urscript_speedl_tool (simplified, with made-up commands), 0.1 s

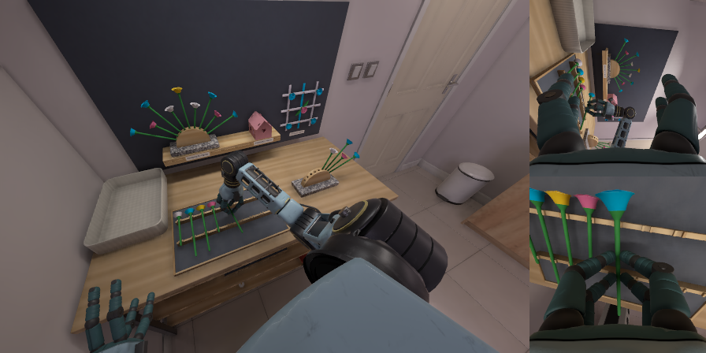R -139 572 427, -20 98 -6, 84 20 50, 4, tips 18 -10 131, 19 10 130, -19 10 132, -19 -9 132. L -301 455 100, -34 -6 94, -4 -100 -8, 112, tips 19 66 131, 19 -66 131, -19 -66 131, -19 66 131. Base. Head -47 43. Camera 652, 0 69 73, 100 0 0

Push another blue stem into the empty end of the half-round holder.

right: speedl(in_tool([-0.012, 0.065, -0.080, 0.28, 0.26, -0.60]), a=5)
right: rq_move(254)
right: set_thumb([0.000, 0.000, 0.000])
right: set_index([0.000, 0.000, 0.000])
right: set_middle([0.000, 0.000, 0.000])
right: set_ring([0.000, 0.000, 0.000])
left: speedl(in_tool([0.000, 0.000, 0.000, 0.00, 0.00, 0.00]), a=5)
left: rq_move(0)
left: set_thumb([0.000, 0.000, 0.000])
left: set_index([0.000, 0.000, 0.000])
left: set_middle([0.000, 0.000, 0.000])
left: set_ring([0.000, 0.000, 0.000])
set_base([0.000, 0.000, 0.00])
set_head([0.00, 0.00])
